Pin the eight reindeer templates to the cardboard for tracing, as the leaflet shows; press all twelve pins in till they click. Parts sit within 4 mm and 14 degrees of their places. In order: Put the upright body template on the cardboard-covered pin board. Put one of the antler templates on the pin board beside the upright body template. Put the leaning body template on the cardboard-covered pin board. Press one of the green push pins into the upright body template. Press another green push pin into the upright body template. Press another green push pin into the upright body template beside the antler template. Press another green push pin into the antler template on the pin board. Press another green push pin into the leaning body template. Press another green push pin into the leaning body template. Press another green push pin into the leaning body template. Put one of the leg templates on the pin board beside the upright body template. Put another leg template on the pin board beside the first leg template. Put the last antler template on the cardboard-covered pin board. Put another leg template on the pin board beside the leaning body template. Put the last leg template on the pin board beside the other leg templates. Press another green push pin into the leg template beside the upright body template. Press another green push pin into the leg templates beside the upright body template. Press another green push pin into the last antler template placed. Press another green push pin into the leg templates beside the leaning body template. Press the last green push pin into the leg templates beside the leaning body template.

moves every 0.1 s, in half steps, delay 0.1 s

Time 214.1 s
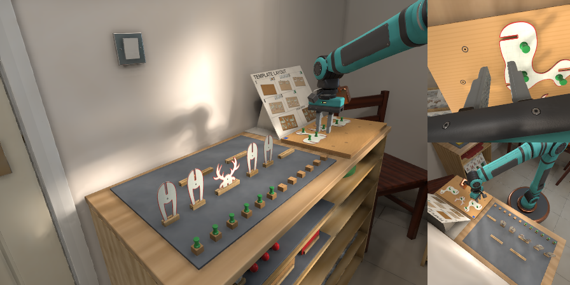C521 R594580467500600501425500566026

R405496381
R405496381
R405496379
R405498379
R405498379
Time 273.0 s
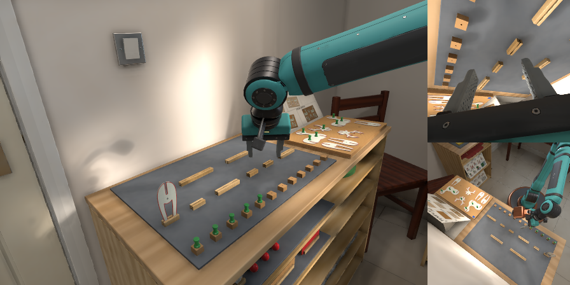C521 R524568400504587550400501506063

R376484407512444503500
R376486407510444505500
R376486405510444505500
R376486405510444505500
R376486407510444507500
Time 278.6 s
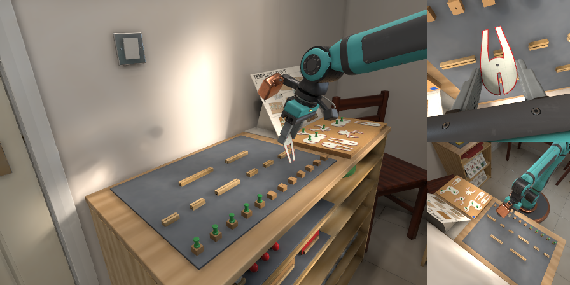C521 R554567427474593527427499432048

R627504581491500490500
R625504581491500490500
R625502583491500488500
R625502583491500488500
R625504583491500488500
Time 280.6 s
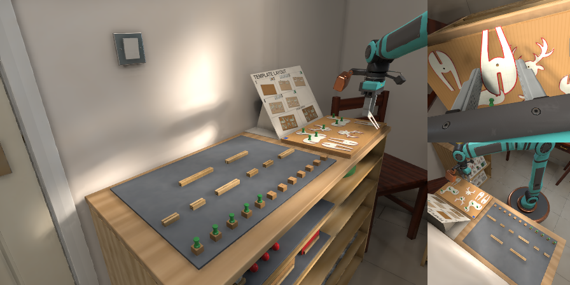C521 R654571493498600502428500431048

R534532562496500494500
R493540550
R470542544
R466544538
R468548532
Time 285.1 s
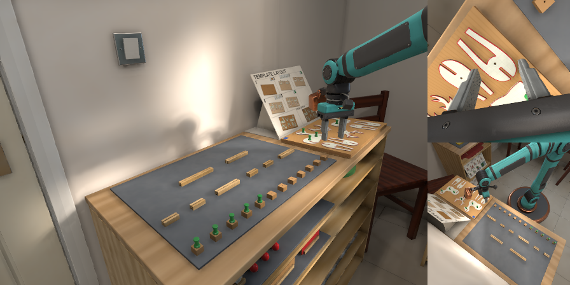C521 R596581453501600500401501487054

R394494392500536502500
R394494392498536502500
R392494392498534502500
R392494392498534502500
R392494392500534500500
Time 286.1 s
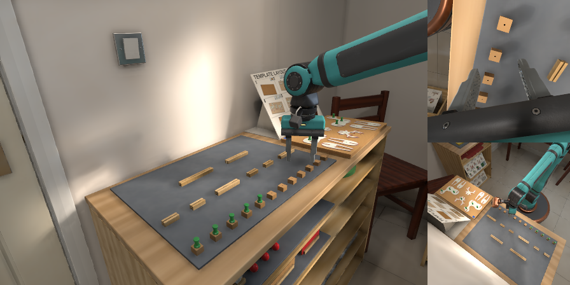C521 R553580410501600501406500535054

R392494392498534502500
R392494394498534502500
R392494392498534502500
R396500396498534502500
R400510402498532502500
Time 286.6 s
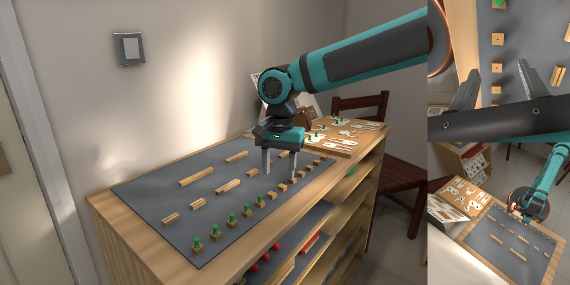C521 R532579388501600501418500557054

R421528422498524502500
R449546449498516502500
R475548475
hold
R498514498
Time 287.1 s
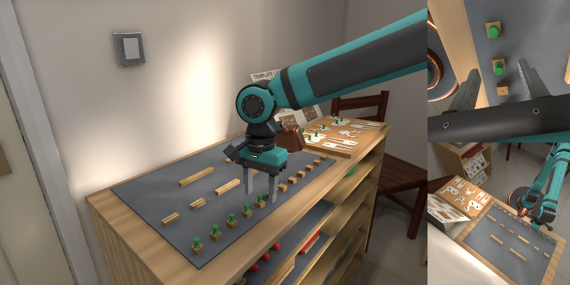C521 R521586378500600500425500566054

R500502498500500500500
hold
hold
R502498500500500500460
R502498500500500500460
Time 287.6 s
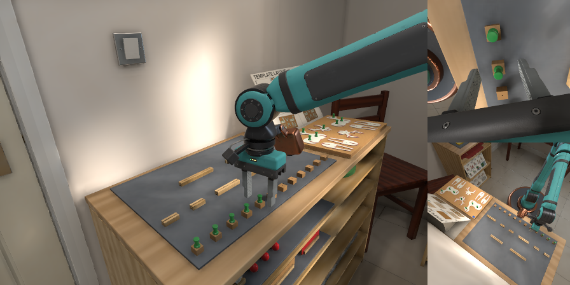C521 R521588378500600500425500566053

R502498500500500500460
R502498500500500500479
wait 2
R502494498
R502478498
R502456500
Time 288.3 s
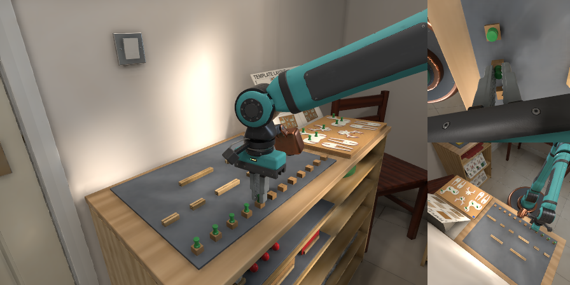C521 R521588378500600500425500566011

R506434506
R517426515
R544442542
R574466570
R598488593
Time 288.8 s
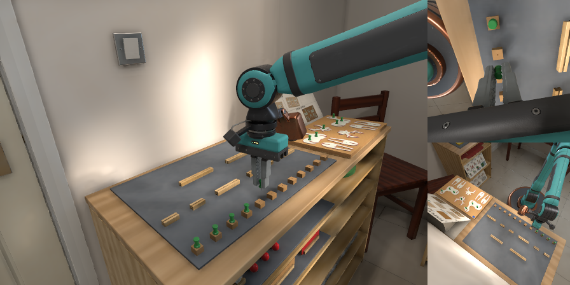C521 R524576382500600500425500566011

R608498602
R610502606
R610502606
R610502606
R610502606
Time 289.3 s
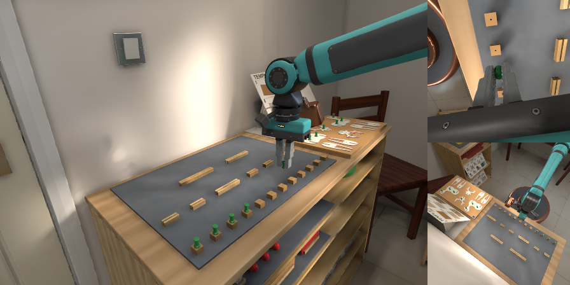C521 R545576402499600499425500566011

R610502606
R610502606
R610502606
R610504606
R610504604
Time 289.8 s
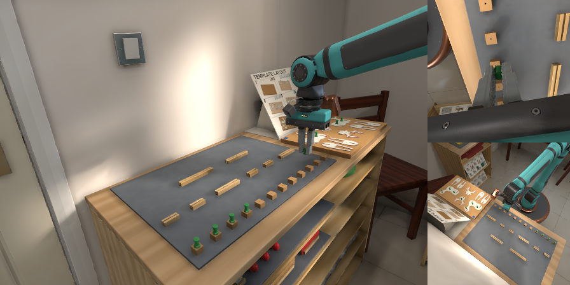C521 R567576423499600499425500566011

R610502606
R610502606
R610502606
R610504606
R606506600
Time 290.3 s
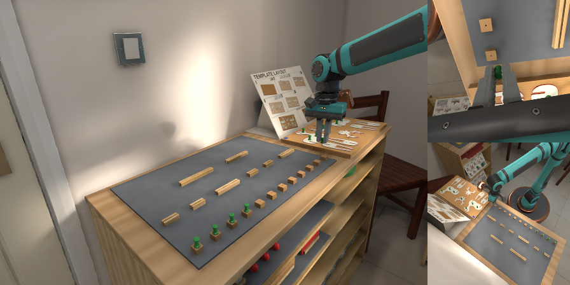C521 R589577445499600499425500566011

R583522577
R555536551
R525534523
hold
hold
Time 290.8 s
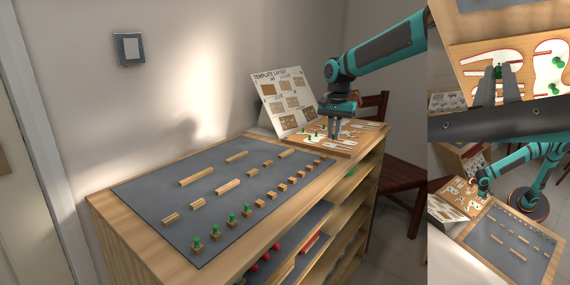C521 R602582458500600500425500566011

R500498500
R500498500
hold
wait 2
R500502498
R500508498
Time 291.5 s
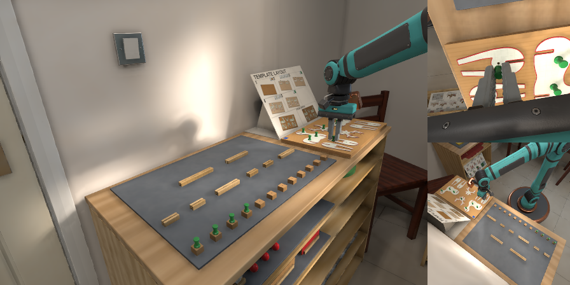C521 R602583458500600500425500566011

R500512498
R502514498
R502512498
R500512498
R500514498
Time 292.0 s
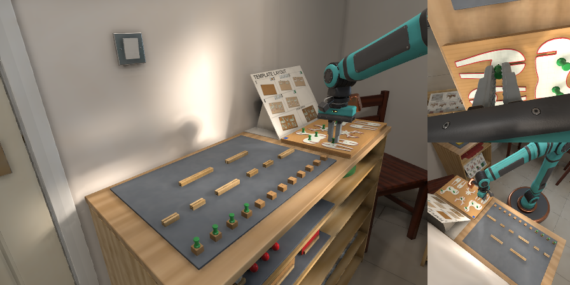C521 R602585458500600500425500566011

R500518498
R500518498
R500520498
hold
R500506498
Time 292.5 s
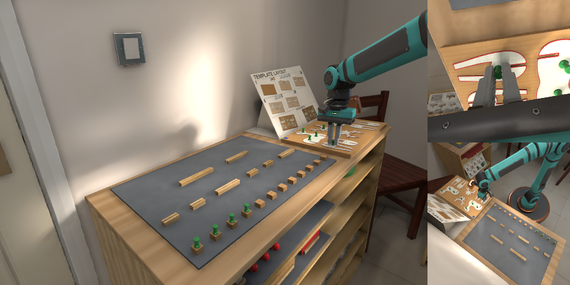C521 R602587458500600500425500566011

R500500498
hold
R500498498
hold
hold
R500498498500500500515
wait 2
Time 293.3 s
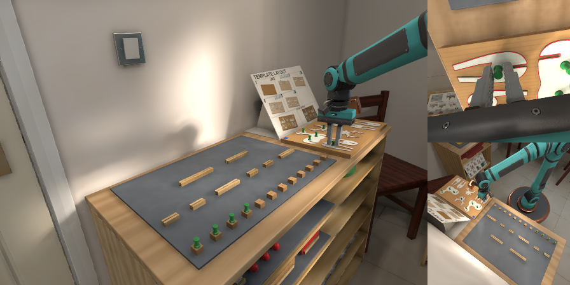C521 R602588458500600500425500566026

hold
R500486496
R498462496
R483448481
R453452453
R423470424
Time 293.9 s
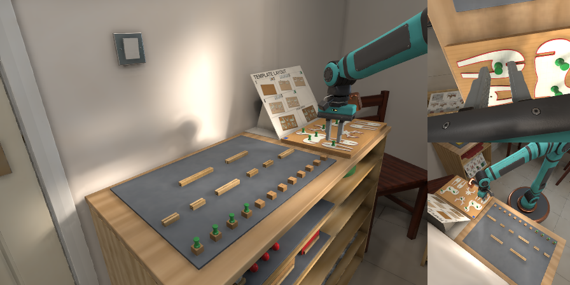C521 R600582456500600500425500567026

R404484405
R398494398
R398496396
R398498396
R398496398
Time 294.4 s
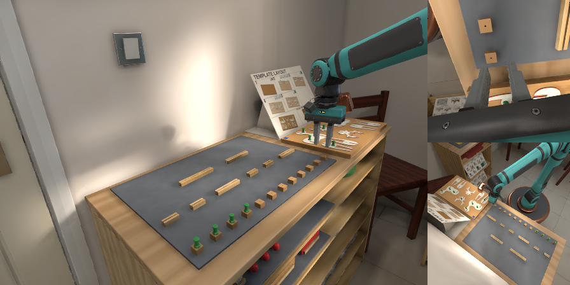C521 R580580436501600500425500567026

R398498398
R396496398
R396498396
R396498396
R398498396
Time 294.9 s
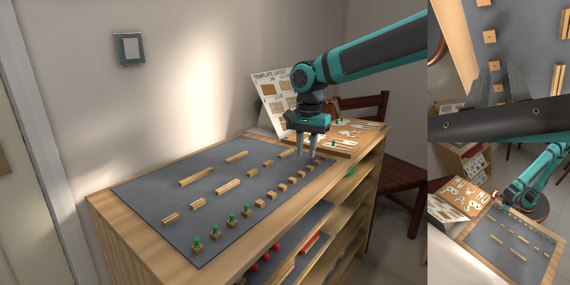C521 R559580416501600501425500567026

R398498396
R398498398
R396498398
R396496398
R396496398
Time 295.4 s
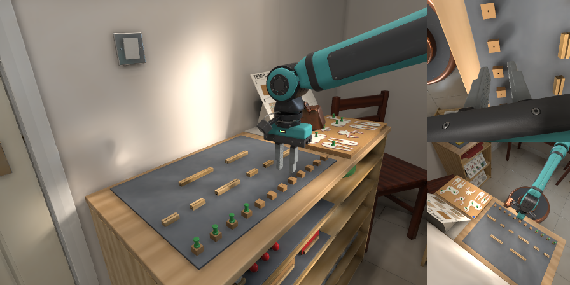C521 R541579398501600501425500567026

R396496396
R396498398
R400504400
R406516407
R425530424
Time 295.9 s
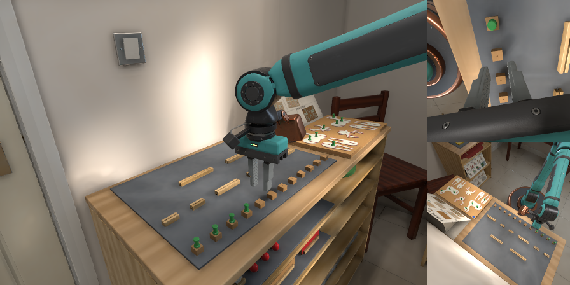C521 R518580375501600501425500567026

R451546451
R477548475
R493534490
hold
hold
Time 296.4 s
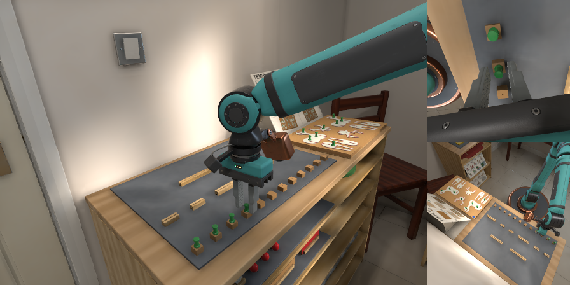C521 R512588369500600500425500566026

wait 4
R502498502
hold
hold
hold
R504498498500500500474
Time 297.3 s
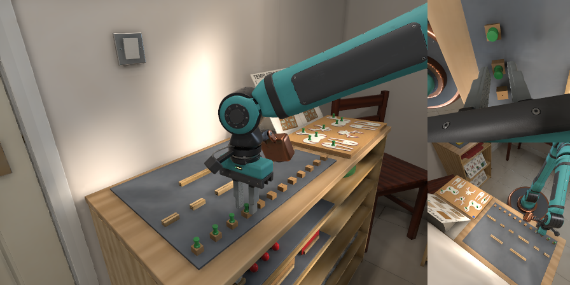C521 R512588369500600500425500566026

hold
hold
hold
R502496500
R502480500
R502460500
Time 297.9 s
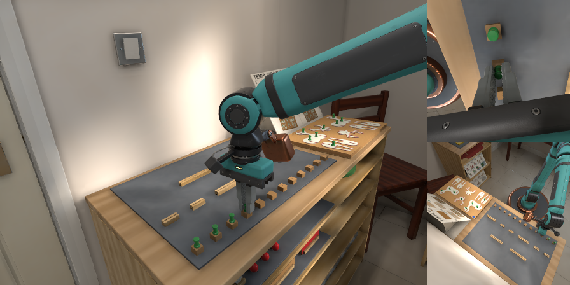C521 R512587369500600500425500566011

R506438502
R512428507
R538440532
R567462558
R593482581
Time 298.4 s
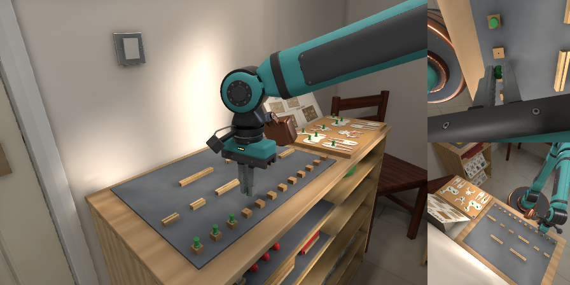C521 R516576373500600500425500566011

R605494590
R610498594502500500500
R610502596
R610502596
R610502596
